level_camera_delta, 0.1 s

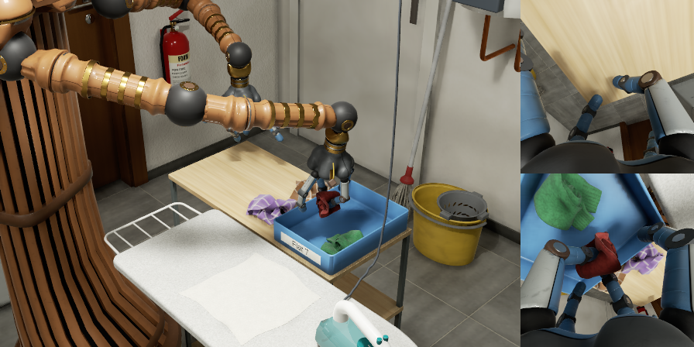R 156 1132 1742, -14 98 16, -64 -21 74, 7, tips 0 -33 176, 77 0 179, -7 -6 175, -78 0 179. L -86 1145 2160, 0 100 0, -50 0 -87, 34, tips 0 27 179, 146 0 157, 0 -27 179, -146 0 158. Base. Camera 2124, -1 52 86, 100 2 0

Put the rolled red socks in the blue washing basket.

R505501499499500498493t500518491i500500500m507476480r501500500 L500500500500500500501i500500500m500500500r500500500 B500500500
